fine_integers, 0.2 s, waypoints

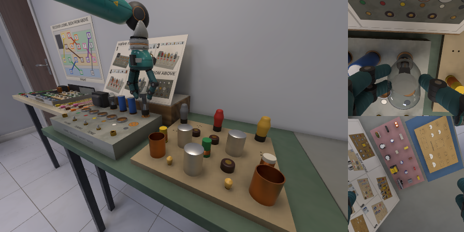R 297 -365 334, 0 1 -100, 0 100 1, 126, tips 0 -75 146, 12 74 147, -12 74 147. L 392 491 124, -1 -1 -100, 34 -94 0, 34, tips 0 25 144, 12 -27 146, -12 -26 146. Base. Head 49 23. Camera 169 70 236, 61 69 -39, 75 -66 0
29703,-36488,33360,19,31409,101,12610,0,-7489,14558,1152,7362,14674,-1151,7363,14674,39192,49057,12371,30898,5334,-109,3410,0,2499,14428,1151,-2689,14618,-1152,-2553,14587,0,0,0,8494,3997

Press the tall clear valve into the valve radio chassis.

29699,-36492,33355,20,31410,103,12610,0,-7487,14560,1151,7360,14675,-1151,7360,14675,39190,49053,11572,30865,5449,-65,1931,0,-572,13007,1151,-97,13690,-1151,2,13692,-34,19,2,8492,3996
